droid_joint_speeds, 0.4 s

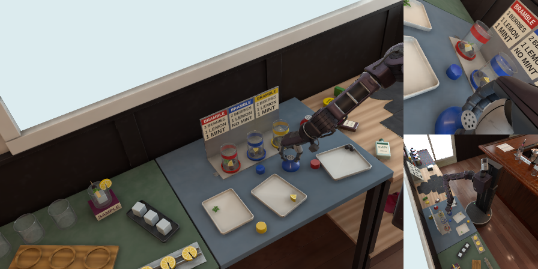R joints 91 41 -122 106 -142 40 -104, 519 -105 38, 0 0 -100, 94 35 0, 22, tips 13 22 104, 20 56 105, 5 57 105, -8 34 51, -17 33 46. Torso joints 557. Base. Camera -58 633 966, 63 -44 -64, -66 -74 -14

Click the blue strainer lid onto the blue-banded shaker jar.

[0.29, 0.06, -0.01, 0.15, 0.32, 0.06, -0.17, 0.91, 0.000, 0.000, 0.000, 0.000, 0.000, 0.000, 0.000, 0.000, 0.000, 0.000, 0.001, -0.006, -0.001, 0.000, -0.004, 0.000, 0.000, 0.000, 0.000]
